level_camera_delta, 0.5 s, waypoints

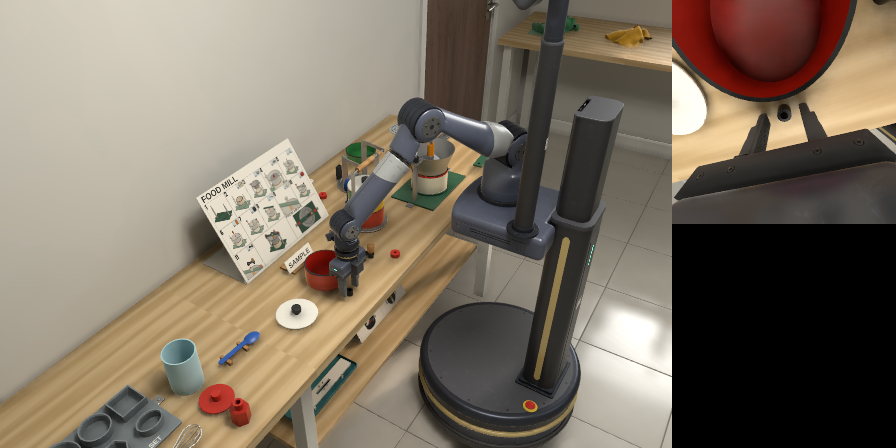R -25 1155 1282, 0 100 0, 62 0 78, 44. Base. Camera 1182, -3 59 81, 100 5 0

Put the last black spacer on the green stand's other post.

R500512500500500500500 B500500500
